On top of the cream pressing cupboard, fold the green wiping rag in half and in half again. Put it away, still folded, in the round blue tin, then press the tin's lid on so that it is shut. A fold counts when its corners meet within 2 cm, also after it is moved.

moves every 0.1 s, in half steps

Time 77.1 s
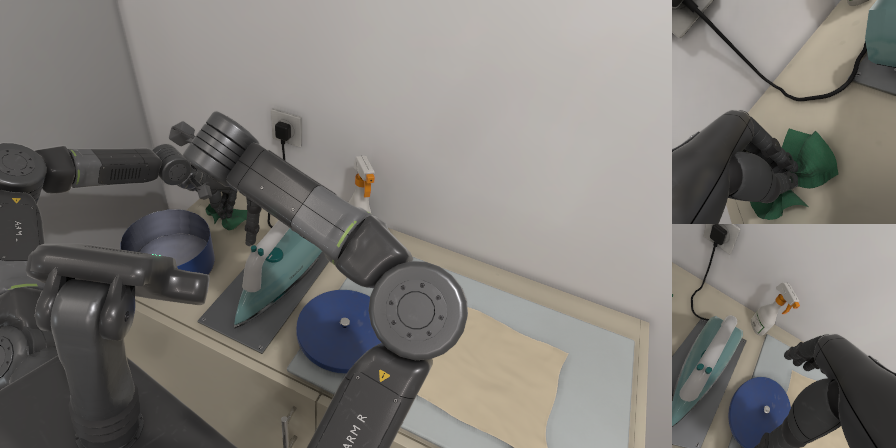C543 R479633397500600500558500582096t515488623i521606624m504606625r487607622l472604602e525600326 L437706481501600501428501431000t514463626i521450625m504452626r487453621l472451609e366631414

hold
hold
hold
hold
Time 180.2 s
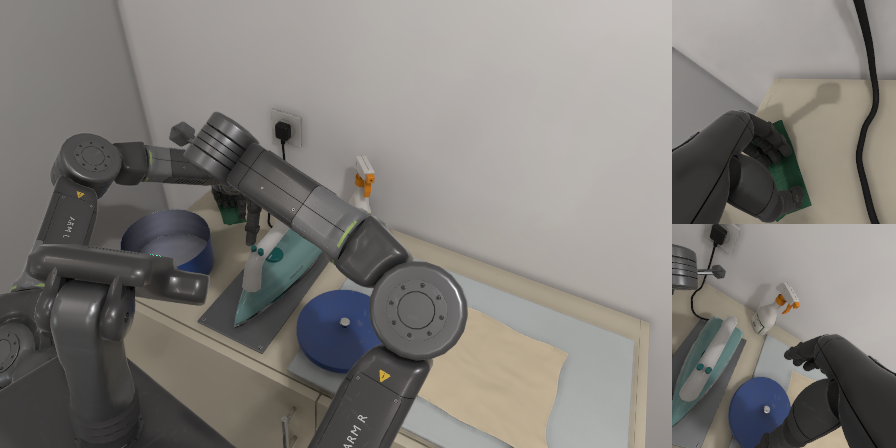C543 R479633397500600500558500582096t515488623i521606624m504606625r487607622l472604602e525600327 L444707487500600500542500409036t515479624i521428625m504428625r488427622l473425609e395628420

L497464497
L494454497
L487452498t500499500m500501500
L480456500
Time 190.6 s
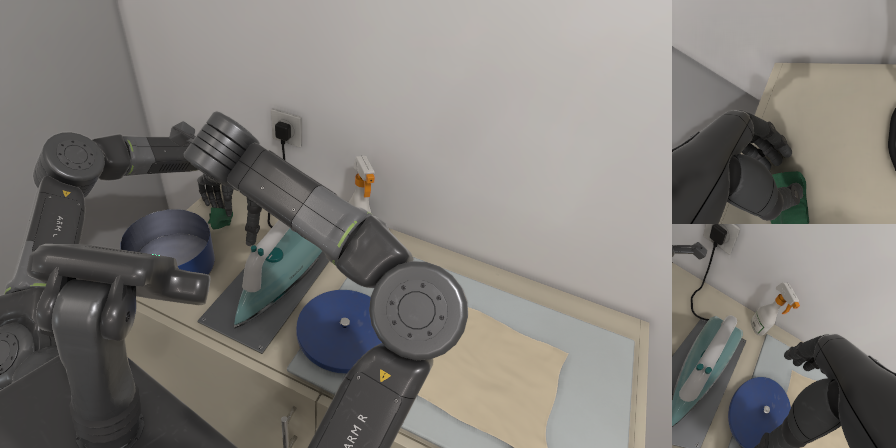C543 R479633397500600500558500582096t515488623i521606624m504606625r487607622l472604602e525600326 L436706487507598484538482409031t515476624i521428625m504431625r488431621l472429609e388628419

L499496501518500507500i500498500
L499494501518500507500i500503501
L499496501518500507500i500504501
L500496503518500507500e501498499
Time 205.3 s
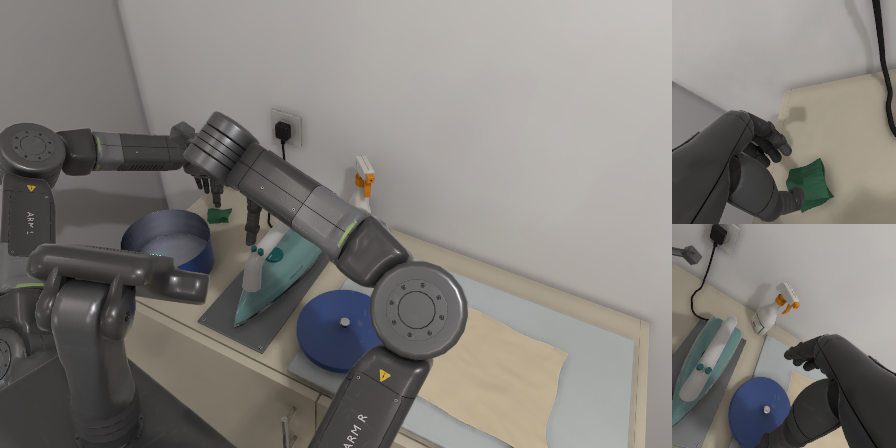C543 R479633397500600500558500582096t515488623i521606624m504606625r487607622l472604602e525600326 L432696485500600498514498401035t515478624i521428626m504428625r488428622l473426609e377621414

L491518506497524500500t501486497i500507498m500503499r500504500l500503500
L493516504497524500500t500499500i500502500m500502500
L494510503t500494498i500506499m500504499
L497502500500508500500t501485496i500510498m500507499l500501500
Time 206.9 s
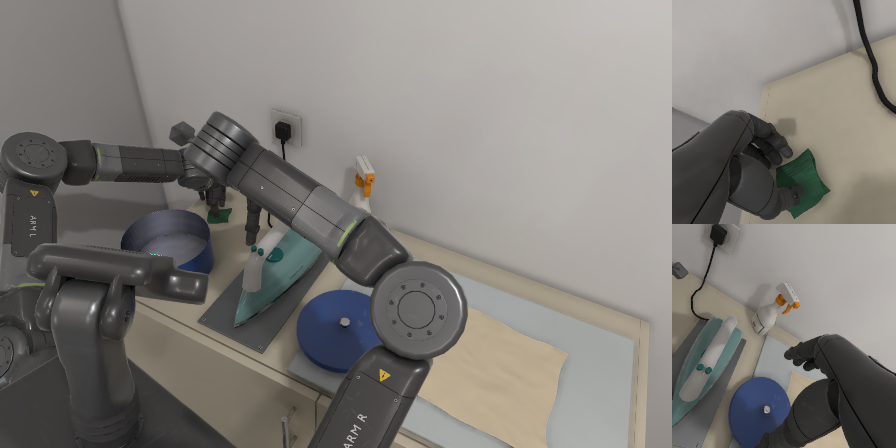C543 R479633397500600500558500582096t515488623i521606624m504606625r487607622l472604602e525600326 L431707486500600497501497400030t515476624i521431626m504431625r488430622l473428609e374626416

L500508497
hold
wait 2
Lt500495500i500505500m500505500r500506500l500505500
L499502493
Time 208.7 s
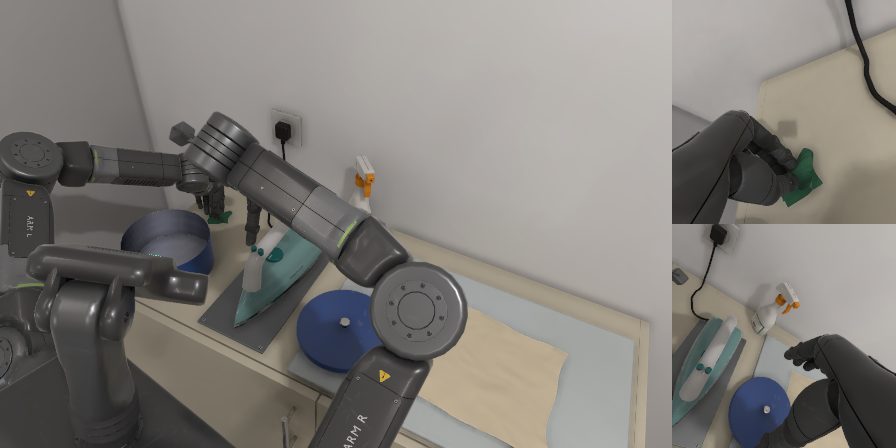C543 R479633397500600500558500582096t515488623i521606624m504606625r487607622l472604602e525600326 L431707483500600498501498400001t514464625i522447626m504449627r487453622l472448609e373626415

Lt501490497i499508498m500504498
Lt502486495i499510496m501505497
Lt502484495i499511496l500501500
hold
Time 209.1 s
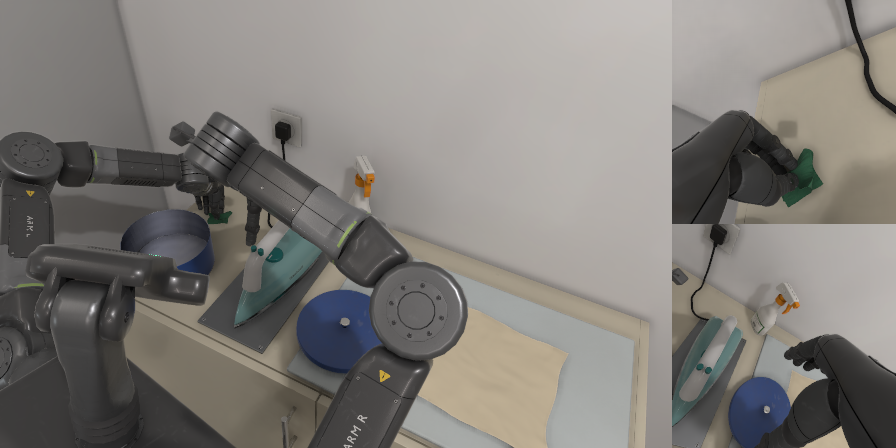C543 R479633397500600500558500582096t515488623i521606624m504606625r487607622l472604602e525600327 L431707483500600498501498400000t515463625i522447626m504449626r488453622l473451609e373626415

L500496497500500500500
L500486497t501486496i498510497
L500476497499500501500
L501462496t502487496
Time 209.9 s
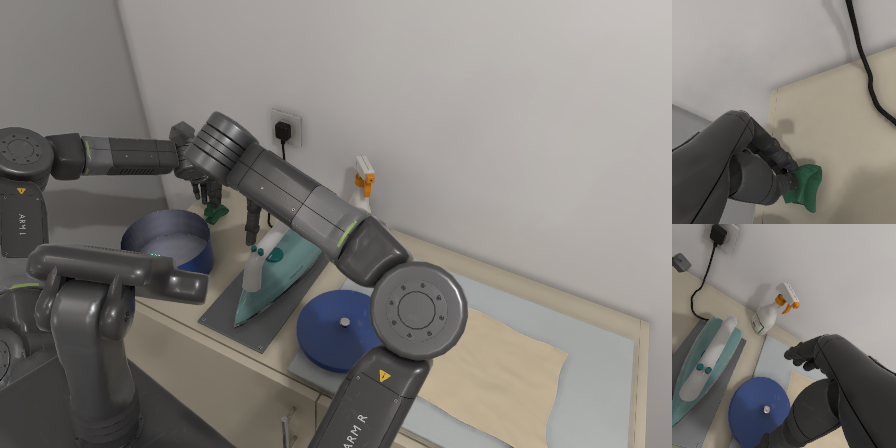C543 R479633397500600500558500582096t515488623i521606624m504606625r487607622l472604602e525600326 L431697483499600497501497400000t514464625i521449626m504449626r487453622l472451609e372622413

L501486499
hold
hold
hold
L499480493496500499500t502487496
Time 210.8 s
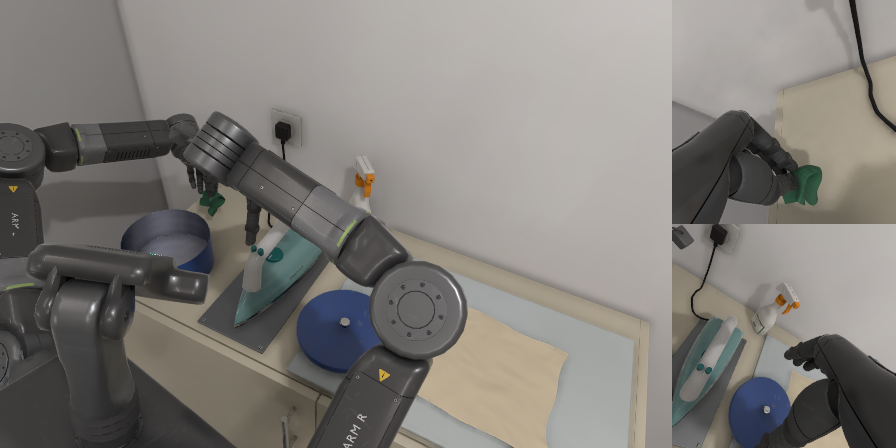C543 R479633397500600500558500582096t515488623i521606624m504606625r487607622l472604602e525600326 L430686480500599487501487401000t514464625i521449626m504449626r487453622l472451609e371619411

L489408457469500499500
L483424442466500499500
L477440427466500499500
L472462413466500499500
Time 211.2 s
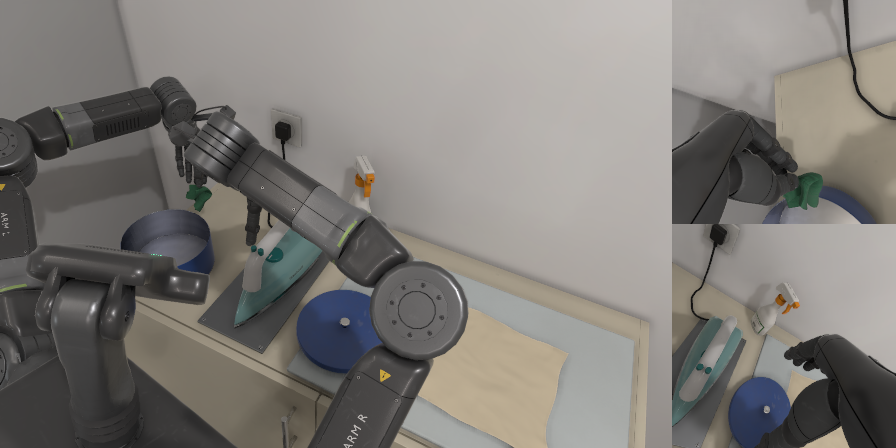C543 R479633397500600500558500582096t515488623i521606624m504606625r487607622l472604602e525600326 L427671470501594466501466406000t514464625i521449626m504449626r487453622l472451609e369615408

L471480406469500499500
L469492402470500501500
L468498403470500501500
L469498405470500501500
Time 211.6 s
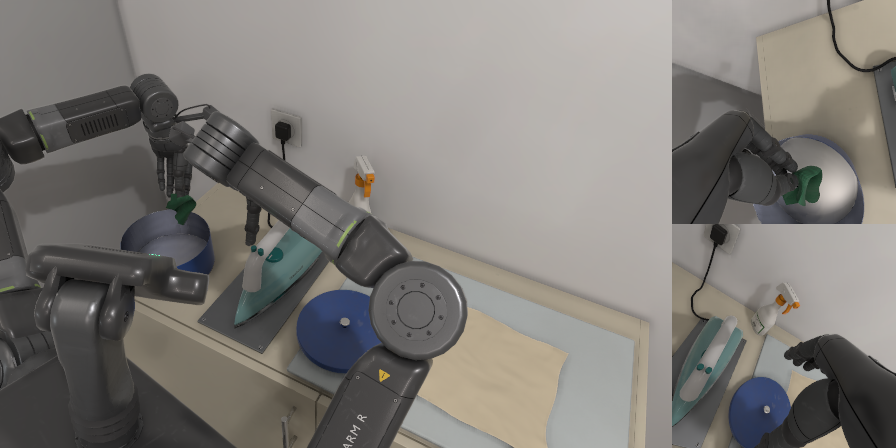C543 R479633397500600500558500582096t515488623i521606624m504606625r487607622l472604602e525600326 L422668454501587451501451413000t514464625i521449626m504449626r487453622l472451609e360616404

L472500410473500501500
L479500426479500501500
L485500447484500501500
L492498472
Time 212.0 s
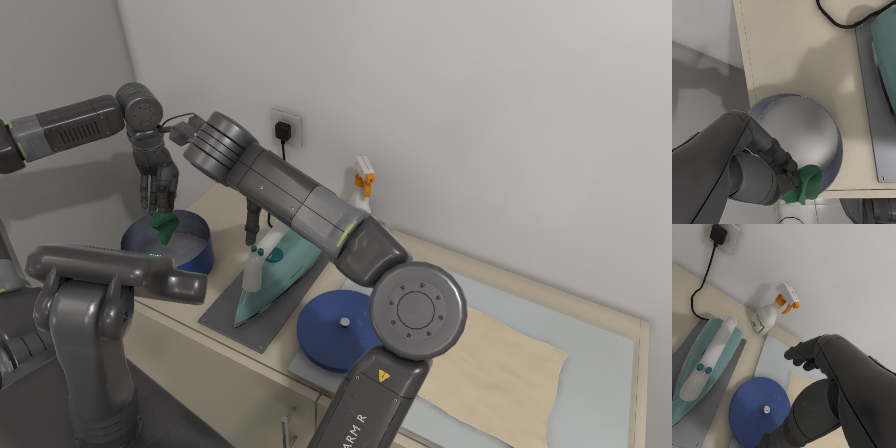C543 R479633397500600500558500582096t515488623i521606624m504606625r487607622l472604602e525600326 L417668437501578437501437422000t514464625i521449626m504449626r487453622l472451609e353619401

hold
hold
hold
L500498497
L499500496
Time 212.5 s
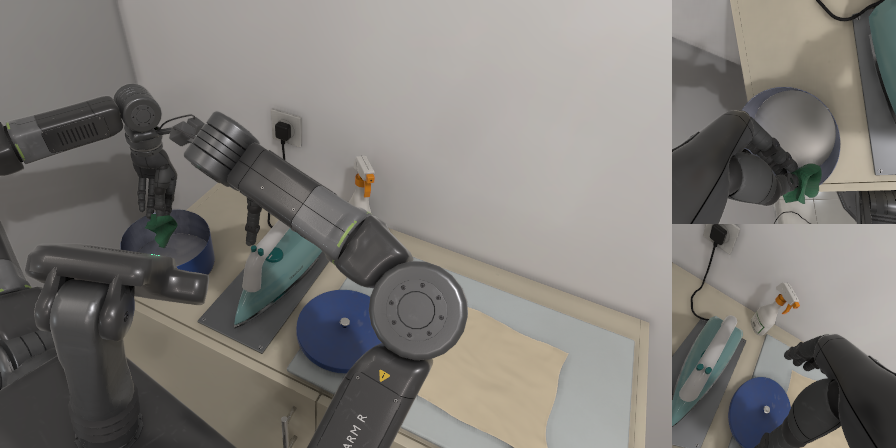C543 R479633397500600500558500582096t515488623i521606624m504606625r487607622l472604602e525600326 L417668436501577436501436423000t514464625i521449626m504449626r487453622l472451609e353619401

L493512496e487518501
L485526493501500499500
L479540490504500499500
L475548488506500500500
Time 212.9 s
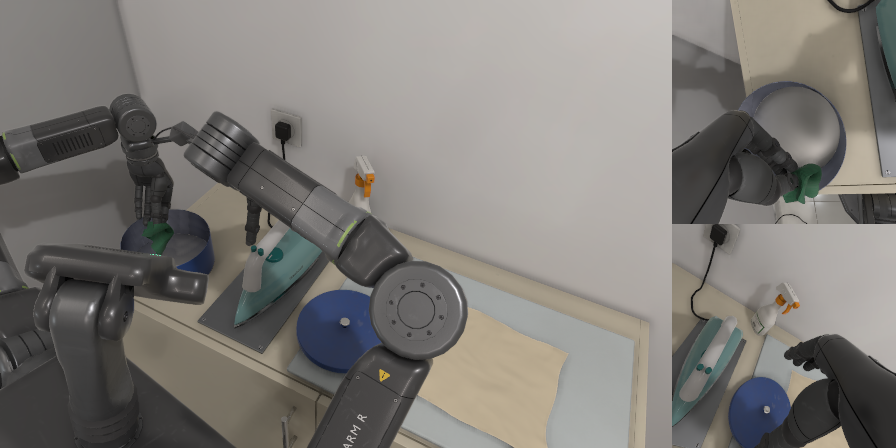C543 R479633397500600500558500582096t515488623i521606624m504606625r487607622l472604602e525600326 L414674435501578437501437422000t514464625i521449626m504449626r487453622l472451609e349624401

L479556490
L487558493503500500500
L497558500503500500500
L506556506506500500500
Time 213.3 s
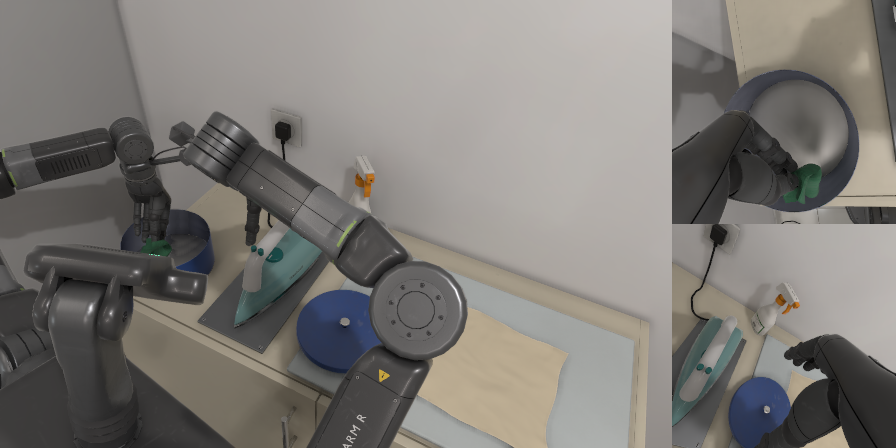C543 R479633397500600500558500582096t515488623i521606624m504606625r487607622l472604602e525600326 L411685435501579439501439421000t514464625i521449626m504449626r487453622l472451609e345630400

L513546513508500500500
L514536514508500500500
L517528514510500499500
L517526514511500500500
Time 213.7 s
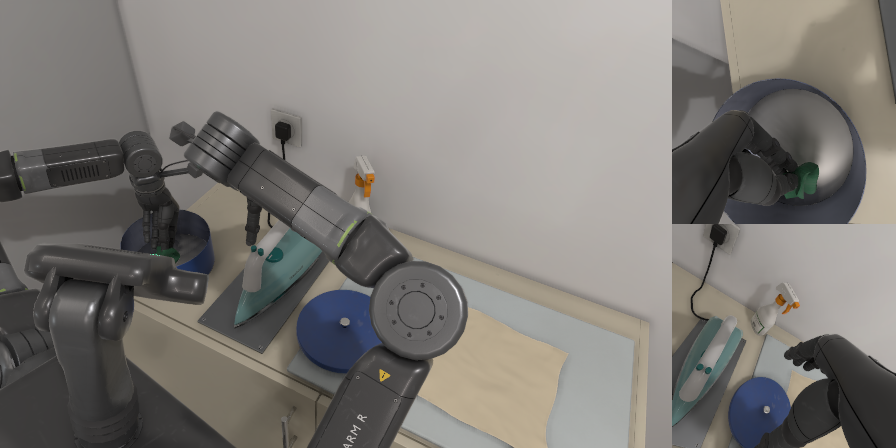C543 R479633397500600500558500582096t515488623i521606624m504606625r487607622l472604602e525600326 L414693438501582443501443418000t514464625i521449626m504449626r487453622l472451609e347630402

L517524514511500500500
L514520514511500500500
L510512507
L504504501
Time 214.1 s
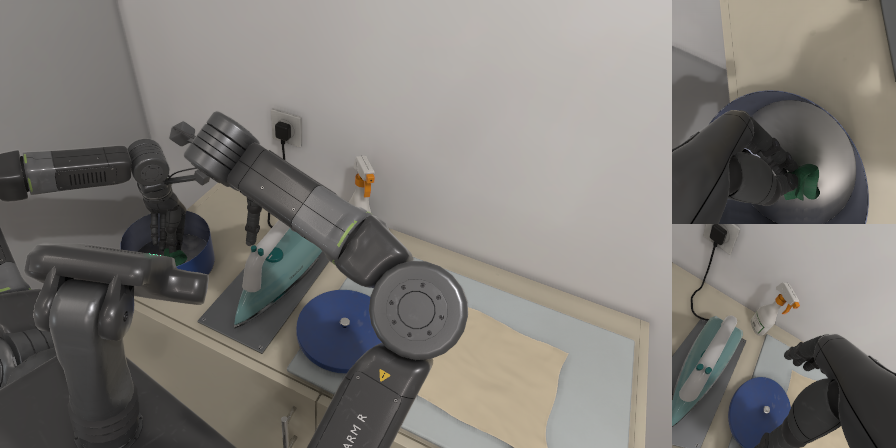C543 R479633397500600500558500582096t515488623i521606624m504606625r487607622l472604602e525600326 L416697441501585448501448415000t514464625i521449626m504449626r487453622l472451609e349629403

hold
hold
L500506497
L500516497
L499524496
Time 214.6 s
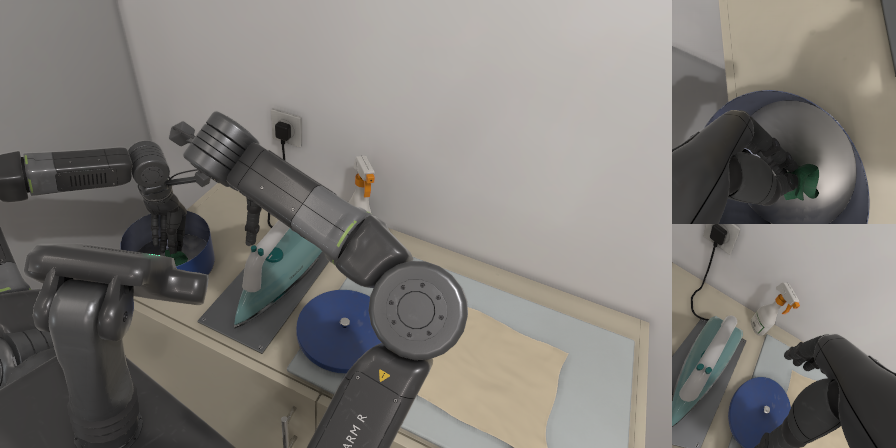C543 R479633397500600500558500582096t515488623i521606624m504606625r487607622l472604602e525600326 L416698441501585448501448415000t514464625i521449626m504449626r487453622l472451609e349630404

L499522496
L501514496
L501504496
hold
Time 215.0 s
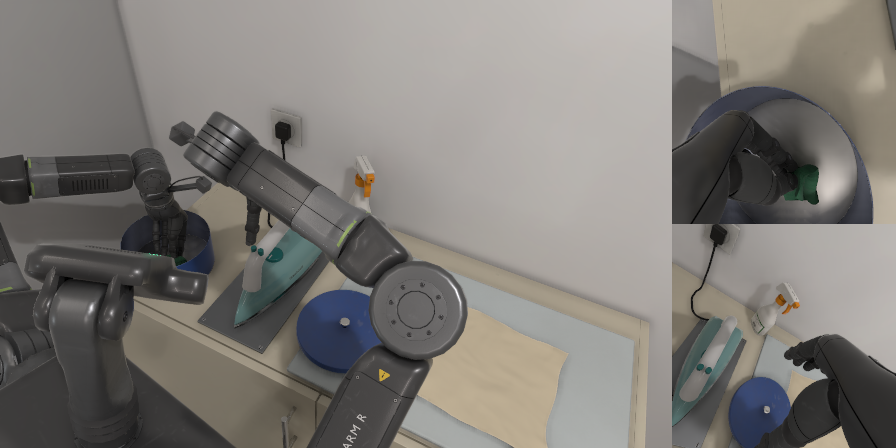C543 R479633397500600500558500582096t515488623i521606624m504606625r487607622l472604602e525600326 L416702440501585448501448415000t514464625i521449626m504449626r487453622l472451609e349630404

hold
hold
L499502496511500500500
L499506493520500500500
L500508489525500500500e473522487
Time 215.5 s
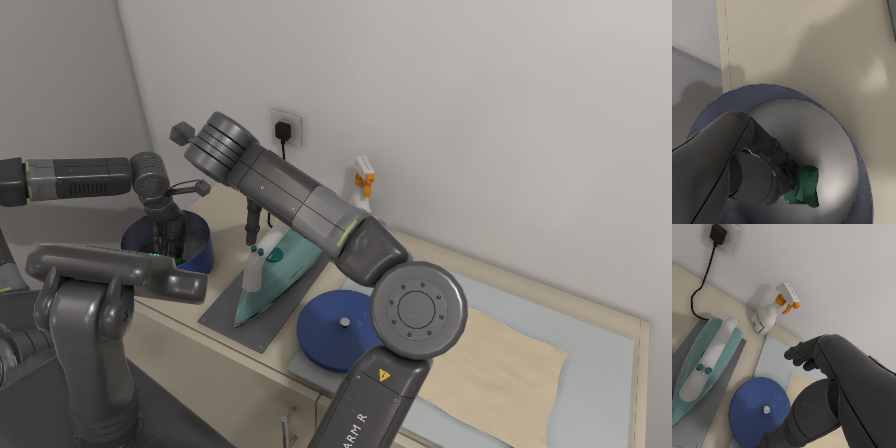C543 R479633397500600500558500582096t515488623i521606624m504606625r487607622l472604602e525600326 L416702440500587451501451413000t514464625i521449626m504449626r487453622l472451609e348631403

L502506487528500500500
L502506490528500500500
L502502490528500500500
L502500490527500499500
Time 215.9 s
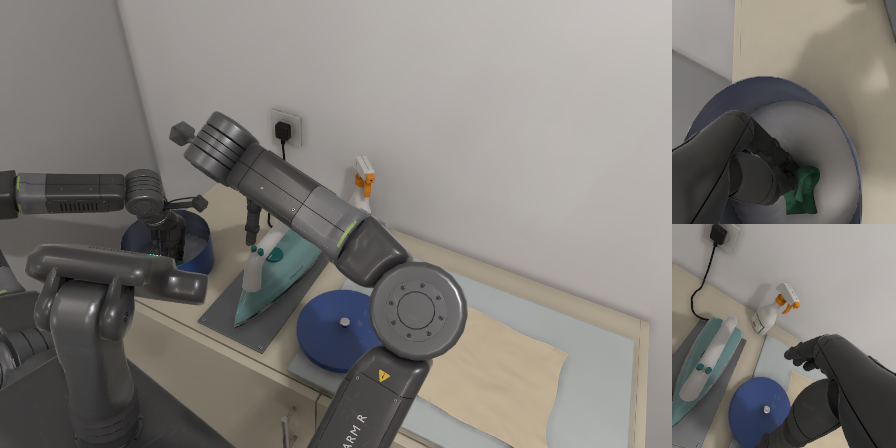C543 R479633397500600500558500582096t515488623i521606624m504606625r487607622l472604602e525600326 L416704439500595469501469405000t514464625i520449626m504449626r487453622l472451609e344635401

L500500489528500500500i500507498
L500502489528500500500
L502502490528500500500
L502502490525500500500
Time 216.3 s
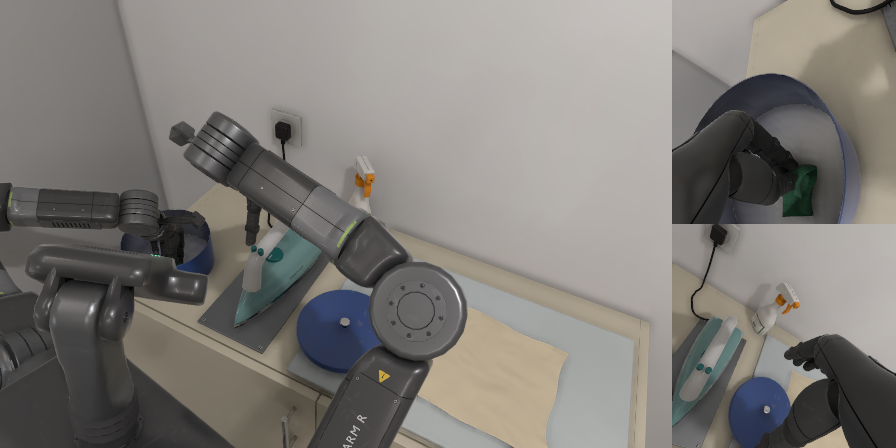C543 R479633397500600500558500582096t515488623i521606624m504606625r487607622l472604602e525600326 L416705438500599488501488401000t514464625i521449626m504449627r487453622l472451609e341639399

L500502492523500500500
L500500494514500500500
hold
L500500497
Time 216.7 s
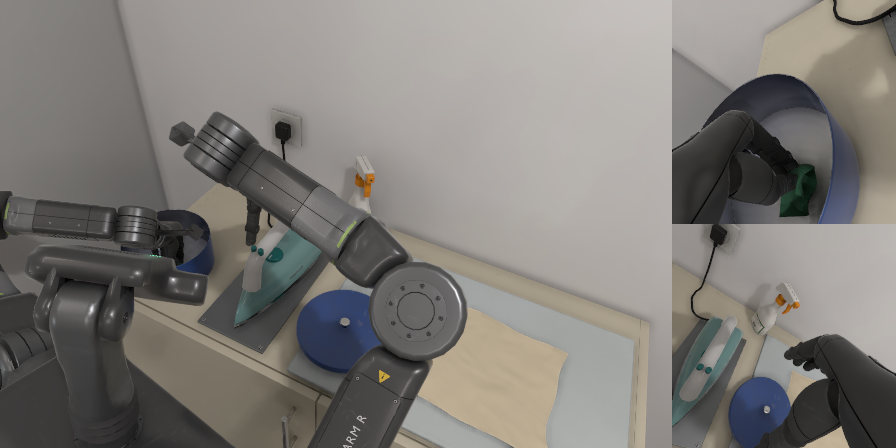C543 R479633397500600500558500582096t515488623i521606624m504606625r487607622l472604602e525600327 L416705438501600498501498400000t514464625i521449626m504449627r487453622l472451609e340640399

hold
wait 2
L499500501
L498502507
L500502511
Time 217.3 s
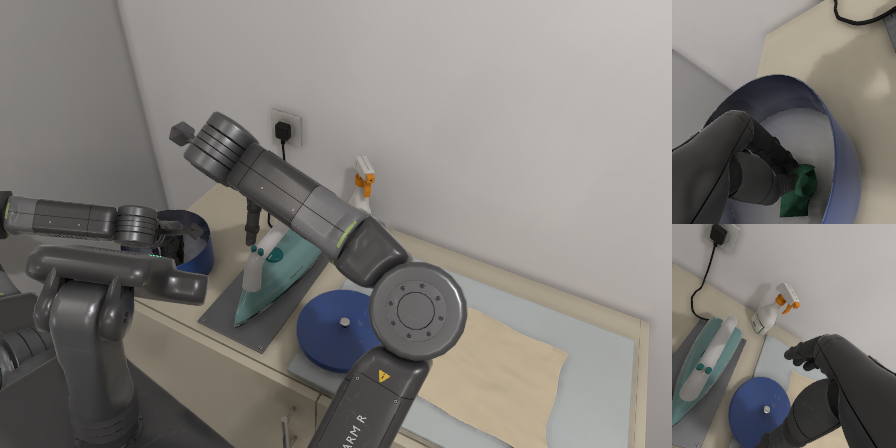C543 R479633397500600500558500582096t515488623i521606624m504606625r487607622l472604602e525600327 L416705439501600498501498400000t515464625i521449626m504449627r487453622l472451609e340640399

L500502514
L500500514
L500500514
L498500510
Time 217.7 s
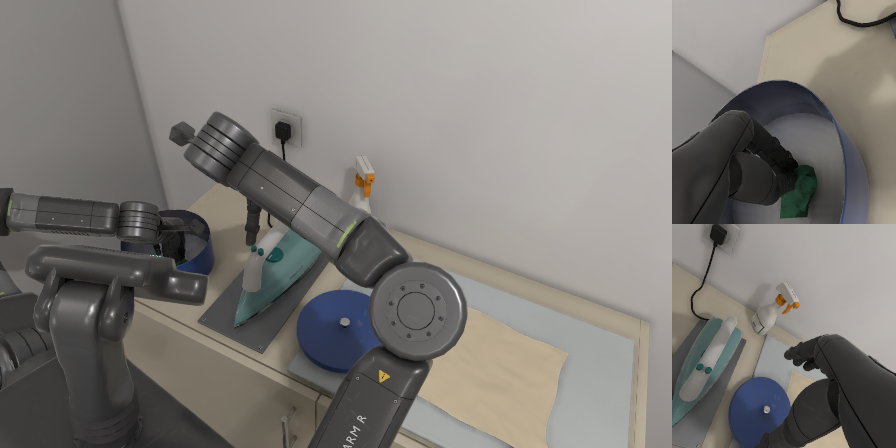C543 R479633397500600500558500582096t515488623i521606624m504606625r487607622l472604602e525600327 L416705442500600498501498400000t515464625i521449626m504449627r487453622l472451609e341639399

hold
L499492499504500501500
L501484496508500500500
L502476493511500500500
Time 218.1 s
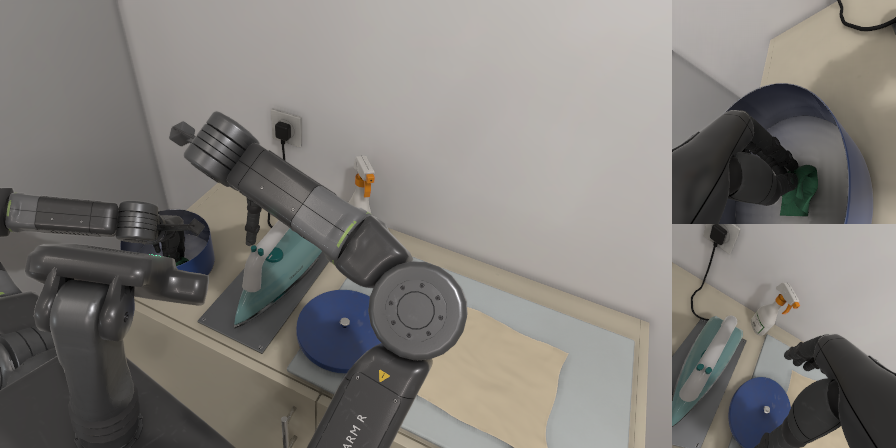C543 R479633397500600500558500582096t515488623i521606624m504606625r487607622l472604602e525600327 L416704442500600501501501400000t515464625i521449626m504449627r487453622l472451609e340639399

L500474489511500500500
L500478486508500500500
L500486483506500500500
L499492482
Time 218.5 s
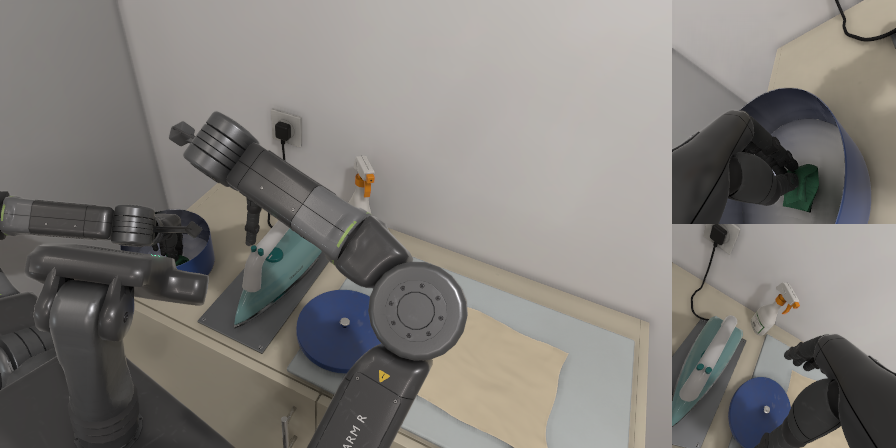C543 R479633397500600500558500582096t515488623i521606624m504606625r487607622l472604602e525600326 L416700440500600506501506400000t515464625i521449626m504449627r487453622l472451609e339641398

L499496482
L499498484
L502500487
hold
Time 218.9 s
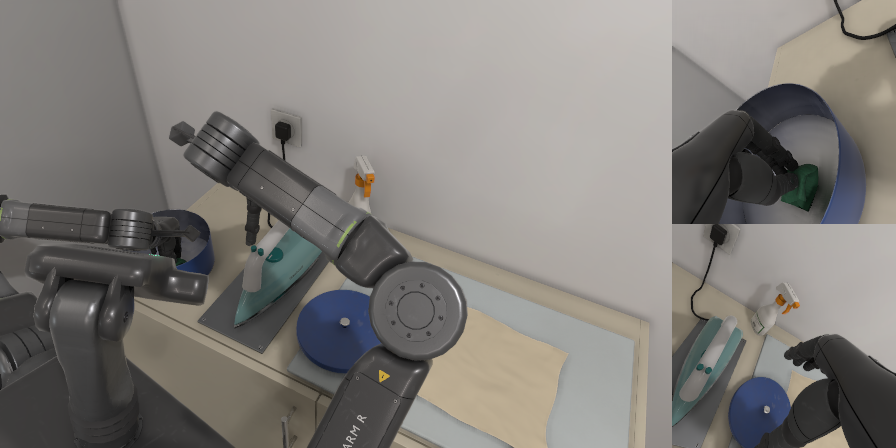C543 R479633397500600500558500582096t515488623i521606624m504606625r487607622l472604602e525600326 L416700438500600507501507400000t515464625i521449626m504449627r487453622l472451609e338642398

hold
hold
hold
L497502497
L496508499497500500500
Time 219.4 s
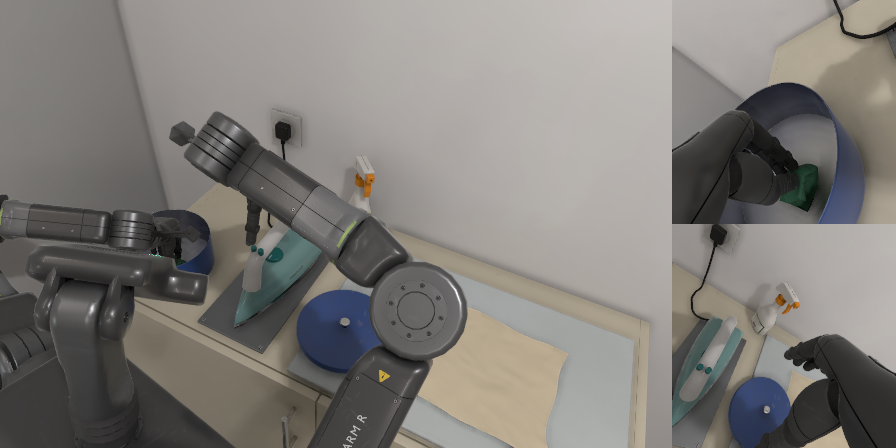C543 R479633397500600500558500582096t515488623i521606624m504606625r487607622l472604602e525600326 L416701437500600506501506400000t515464625i521449626m504449627r487453622l472451609e338642398

L494514500494500500500
L494516500492500500500
L494514500492500500500
L497512500493500501500
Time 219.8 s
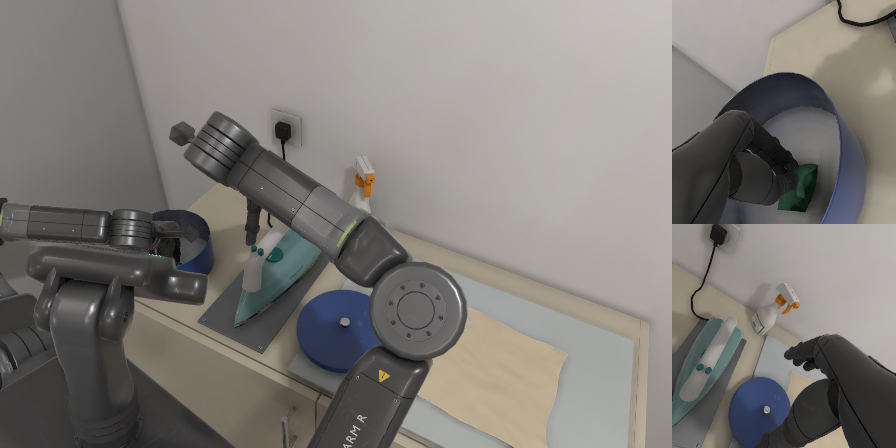C543 R479633397500600500558500582096t515488623i521606624m504606625r487607622l472604602e525600326 L415704438500600501501501400000t515464625i521449626m504449627r487453622l472451609e338644397

L500508500494500500500
L500504500
L499502499497500500500
hold
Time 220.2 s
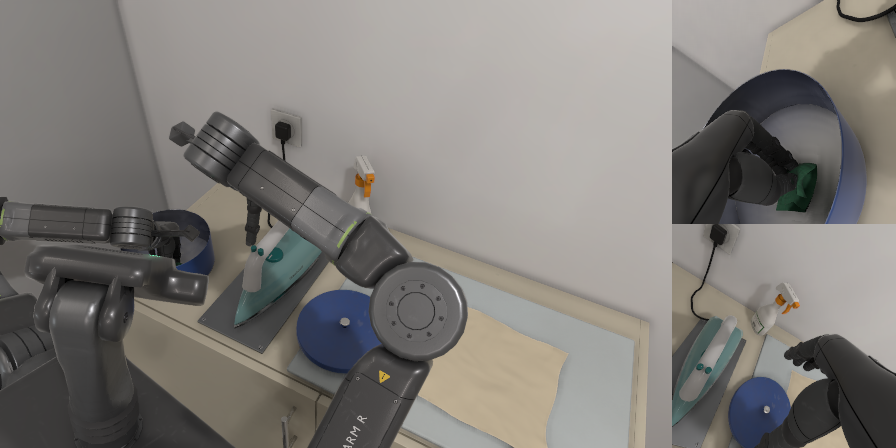C543 R479633397500600500558500582096t515488623i521606624m504606625r487607622l472604602e525600326 L415705438500600499501499400000t515464625i521449626m504449627r487453622l472451609e338644397

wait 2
Lt501489497i499505498m500502498r500498500l499498500
Lt501499498i500496500m500494499r500493500l497491501
L500502500t501509499i500486501m500487500r499483500l499482501
L500500503t501514500i500482500m500485500r500481500l500481500
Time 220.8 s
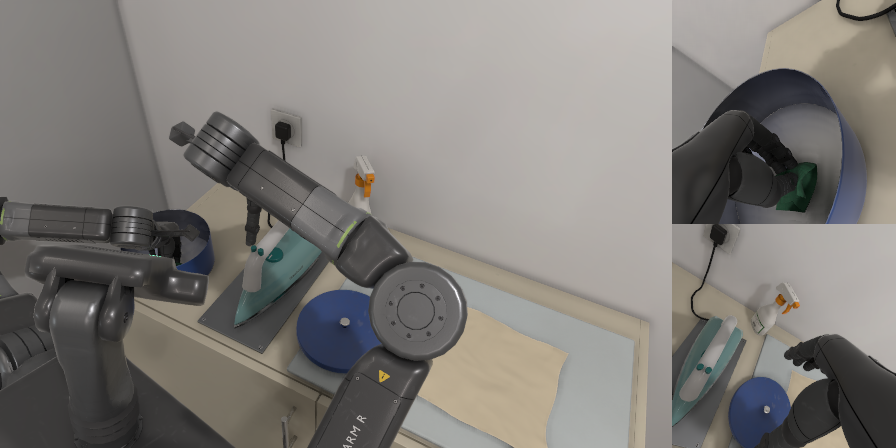C543 R479633397500600500558500582096t515488623i521606624m504606625r487607622l472604602e525600327 L414705438500600498501498400005t515464624i521445626m504443626r487446622l470443610e338644397

L501498504t500515500i499484499m500488499r501487500
L501496504t500508500m500490499r501491500l501493499
L501496504i500497499m500495499l501495499
L500496506t500499500m500498500
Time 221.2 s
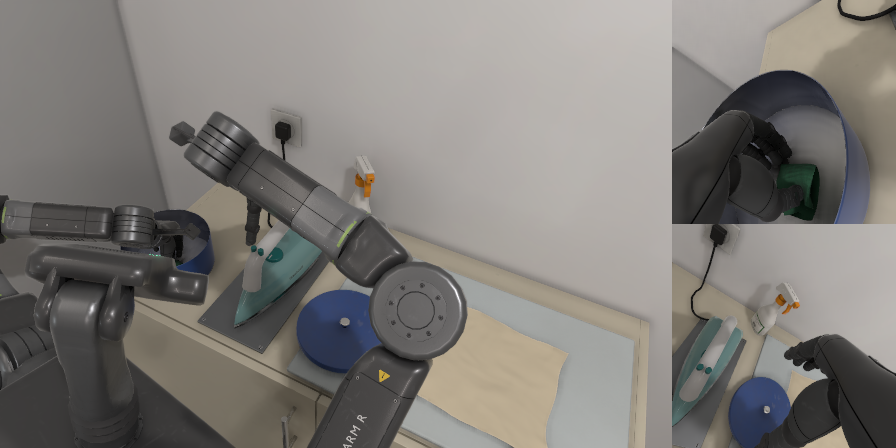C543 R479633397500600500558500582096t515488623i521606624m504606625r487607622l472604602e525600326 L414705439500600498501498400033t515477624i521429625m504429625r488430622l472429609e338643398

L500498506t500499500l501498500
L500500506
L501502504
L501502504
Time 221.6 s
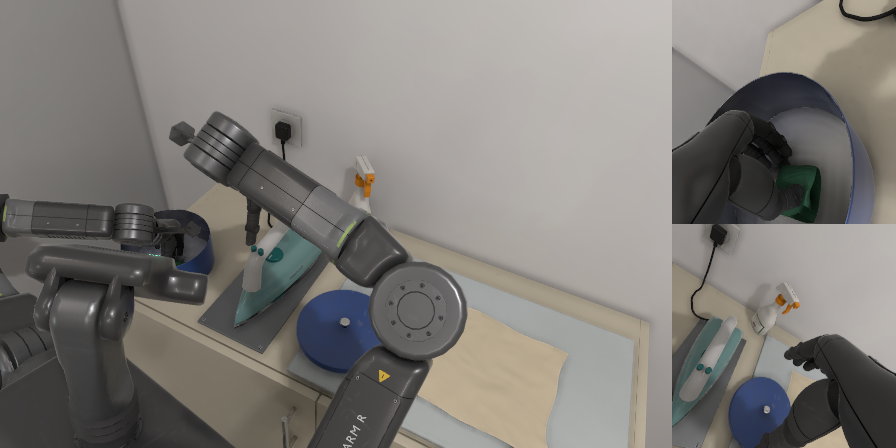C543 R479633397500600500558500582096t515488623i521606624m504606625r487607622l472604602e525600326 L414706441500600498501498400032t515477624i521429625m504430625r488429622l472427609e339642398

L501502504
L500502503
hold
hold
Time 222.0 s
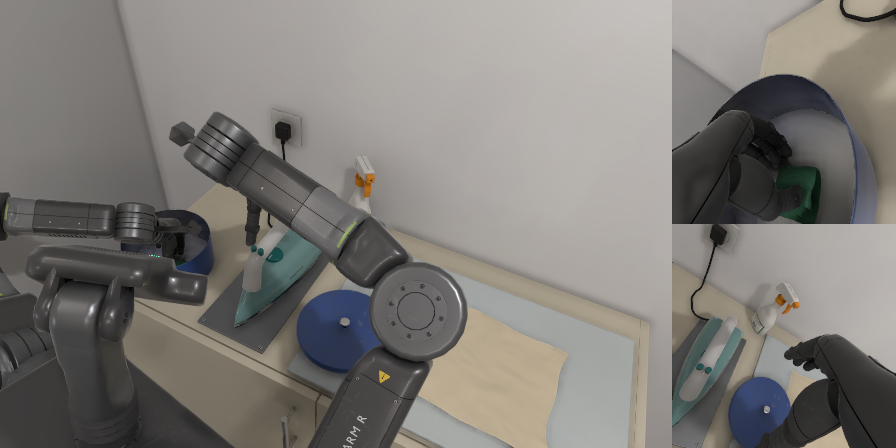C543 R479633397500600500558500582096t515488623i521606624m504606625r487607622l472604602e525600326 L415706442500600498501498400033t515478624i521429625m504430625r488429622l473427609e339642398

L500496497
L500494497
L500492497
L500488497
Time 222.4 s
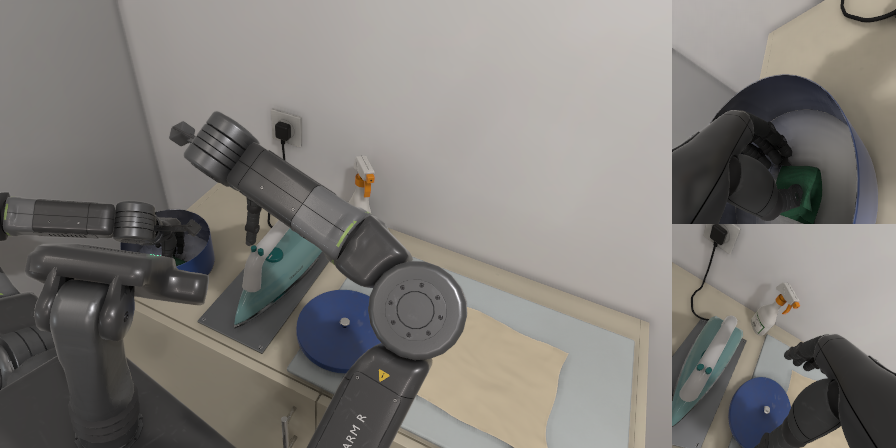C543 R479633397500600500558500582096t515488623i521606624m504606625r487607622l472604602e525600327 L414705442500600498501498400032t515477624i521429625m504430625r488429622l473427609e339642398

L501482496
L501480496
L500476500
L500472503
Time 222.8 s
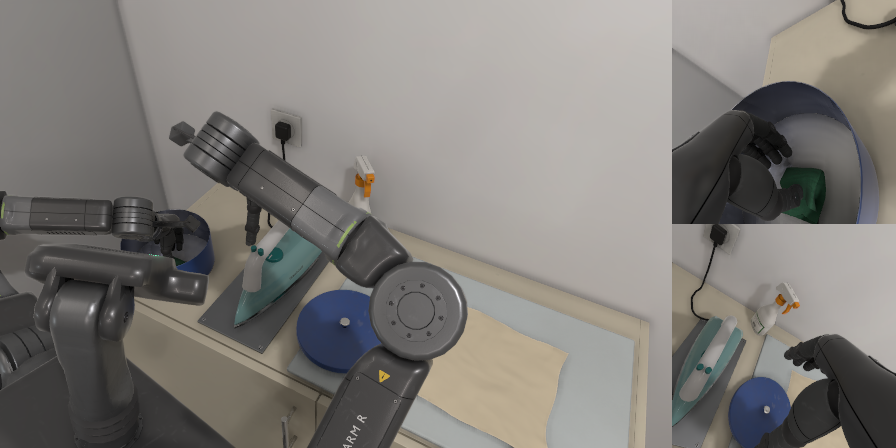C543 R479633397500600500558500582096t515488623i521606624m504606625r487607622l472604602e525600326 L414702442500600498501498400032t515477624i521429625m504430625r488429622l473427609e338642398

L501466507
L501464510
L501462516
L500462517
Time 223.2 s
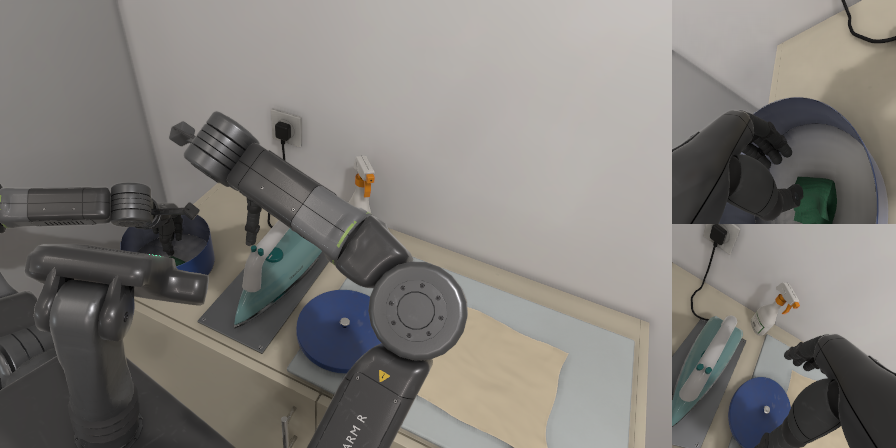C543 R479633397500600500558500582096t515488623i521606624m504606625r487607622l472604602e525600326 L414696444500600498501498400032t515477624i521429625m504430625r488429622l473427609e339640397

L500464517
L500472514
hold
L501492501
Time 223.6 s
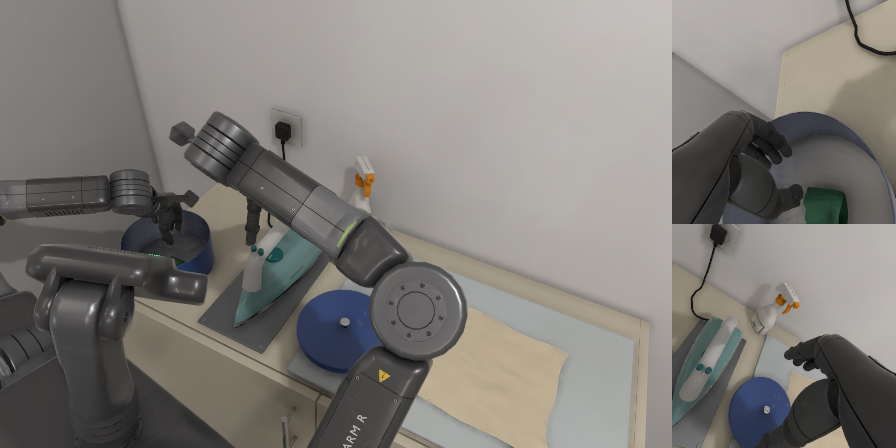C543 R479633397500600500558500582096t515488623i521606624m504606625r487607622l472604602e525600326 L414691447500600498501498400032t515477624i521429625m504430625r488429622l473427609e339637397

hold
hold
L500502486489500500500t500495500i500504500m500505500r500506500l500505500
L499508470477500500500i500510500l500510500
L498514458466498499500m500505500r500506500l500505500
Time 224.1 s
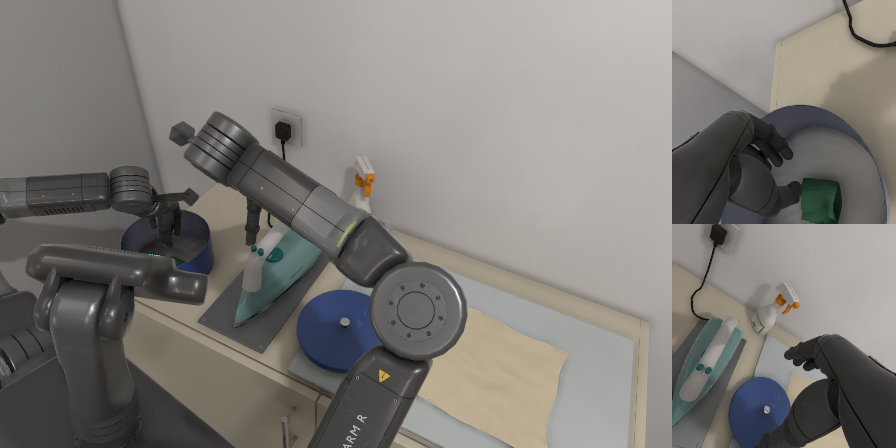C543 R479633397500600500558500582096t515488623i521606624m504606625r487607622l472604602e525600326 L414693444500599489501489401023t515473624i521435625m504434625r488434622l472433609e339637397

L498516452462498501500t500496500i500504500m500505500r500505499l500505500
L499520453462500501500t500496500i500502500m500505500
L499524456466500499500t500496500
L499528467477500500500t500497499i500502500m500501500
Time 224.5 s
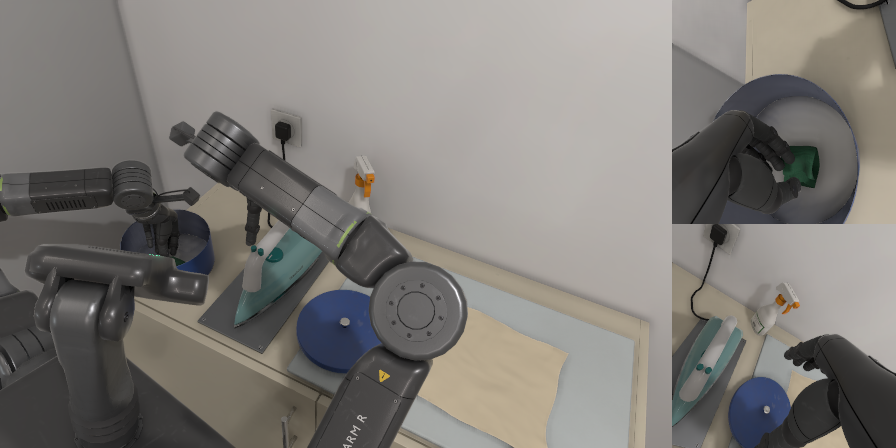C543 R479633397500600500558500582096t515488623i521606624m504606625r487607622l472604602e525600326 L414697435501594466501466406014t515469624i521439625m504439625r488438621l472436609e340636398

L499530482t501488497i500507498m500503499
L500526492t500498500i500501500m500501500
L501526496t500492498i500503499m500502499
L500522497t499505501i500496501m500499500
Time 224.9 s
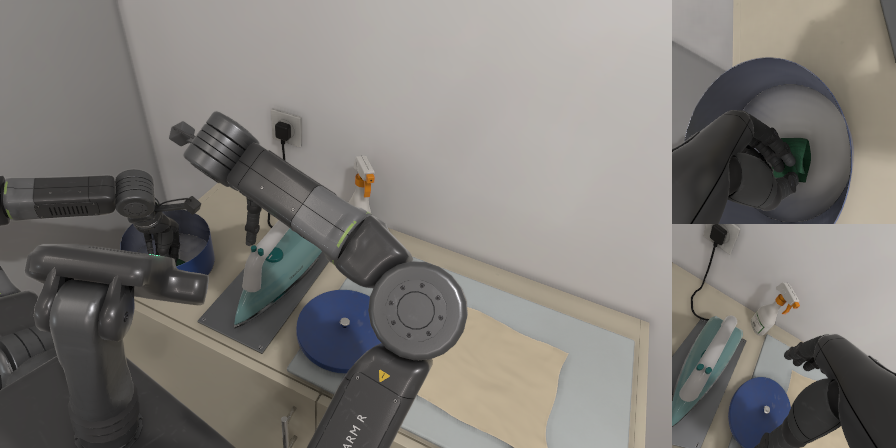C543 R479633397500600500558500582096t515488623i521606624m504606625r487607622l472604602e525600326 L414702433500593464501464407005t516462623i521442624m504441625r488438621l472436609e340637398

L500520497t499504501
L500512497
Lt500503501m500499501
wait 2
Li500499501
L501500499
L500500500i500498501
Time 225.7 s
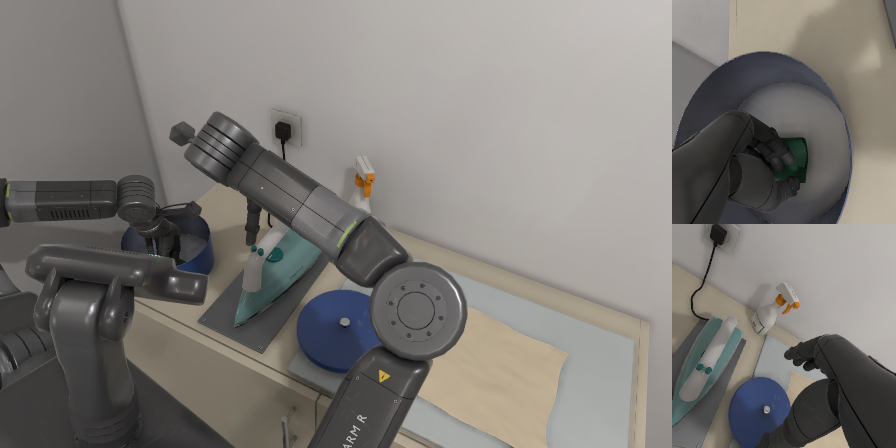C543 R479633397500600500558500582096t515488623i521606624m504606625r487607622l472604602e525600326 L414705433501593464501464407012t515467624i521441625m504440625r488438621l472436609e341638399

L501500501
L501500504
L503500509m500499500
L503500514i500496501
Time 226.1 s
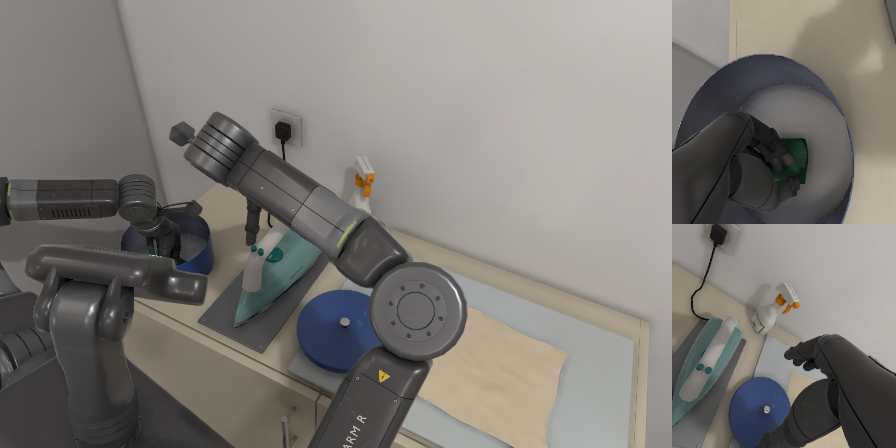C543 R479633397500600500558500582096t515488623i521606624m504606625r487607622l472604602e525600326 L414705434500593464501464407011t515467624i521441625m504440625r488438621l472436609e341637399

L503500517
L504500518i500495501m500498501
L505500520
L505500520
